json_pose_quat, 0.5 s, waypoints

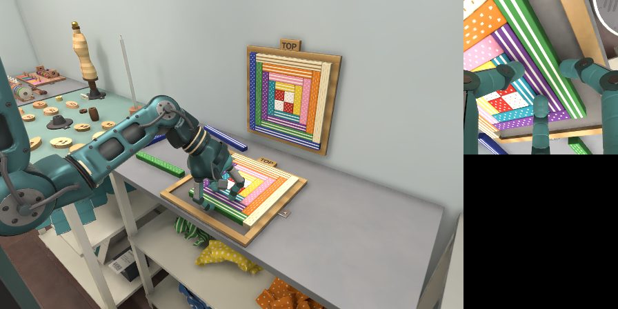R 377 93 35, 18 9 -98, -84 53 -11, 43, tips 0 -29 152, 27 16 153, -25 15 152. Base. Camera 216 -421 472, 31 80 -52, 93 -38 -3
{"arm": {"position": [0.377, 0.093, 0.035], "rotation": [0.103, -0.486, 0.868, -0.004], "gripper": 0.043, "thumb": [0.000, -0.029, 0.152], "index": [0.027, 0.016, 0.153], "middle": [-0.025, 0.015, 0.152]}, "base": [0.000, 0.000, 0.000]}

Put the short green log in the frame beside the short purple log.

{"arm": {"position": [0.372, 0.090, 0.036], "rotation": [0.102, -0.486, 0.868, -0.004], "gripper": 0.039, "index": [0.022, 0.013, 0.151], "middle": [-0.026, 0.015, 0.152]}, "base": [0.001, 0.000, -0.001]}
